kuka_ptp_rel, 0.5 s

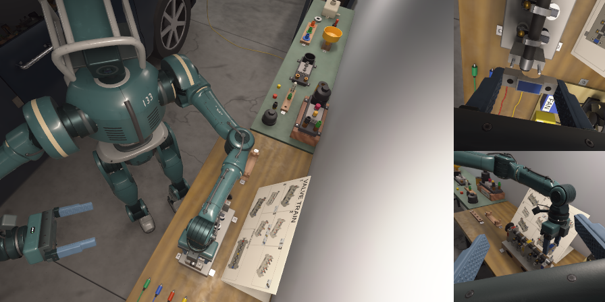R joints 10 72 9 119 -36 61 -77, 380 -218 1251, 20 96 -18, 92 -12 38, 110. L joints 84 8 -86 67 83 -82 3, 545 -15 1009, 7 -11 -99, 82 57 0, 63. Torso joints 477. Base. Camera 687 -89 1903, -40 36 -84, 55 83 9

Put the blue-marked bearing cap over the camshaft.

R: PTP_REL {A1 -0.01, A2 -0.02, A3 0.03, A4 -0.09, A5 0.03, A6 0.08, A7 -0.04}
L: PTP_REL {A1 -1.74, A2 -2.39, A3 -1.62, A4 -3.68, A5 -0.68, A6 2.47, A7 -1.88}
L: GRIP(53.1)
